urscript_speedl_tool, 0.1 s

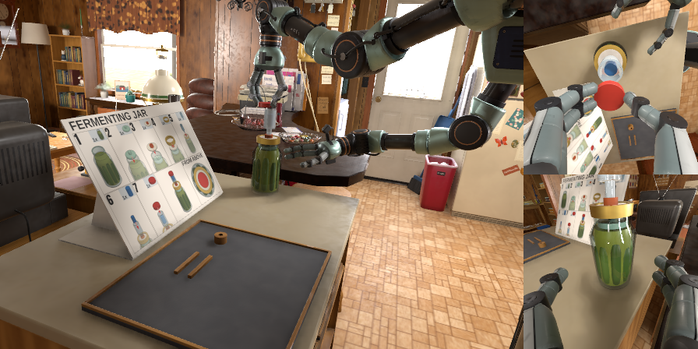R 129 293 1096, -93 23 -29, -30 0 95, 115, tips 0 -67 145, 12 65 147, -12 65 147. L 20 113 1047, 0 100 0, 82 0 -58, 34, tips 0 25 145, 12 -25 147, -12 -26 147. Base. Camera 399, 2 31 95, 100 -6 0

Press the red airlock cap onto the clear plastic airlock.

speedl(in_tool([0.000, 0.000, 0.000, 0.00, 0.00, 0.00]), a=5) # right
rq_move(22) # right
set_thumb([0.000, 0.000, 0.000]) # right
set_index([0.000, 0.000, 0.000]) # right
set_middle([0.000, 0.000, 0.000]) # right
speedl(in_tool([0.073, -0.002, 0.006, 0.02, -0.08, 0.00]), a=5) # left
rq_move(216) # left
set_thumb([0.000, 0.000, 0.000]) # left
set_index([0.000, 0.000, 0.000]) # left
set_middle([0.000, 0.000, 0.000]) # left
set_base([0.000, 0.000, 0.00])
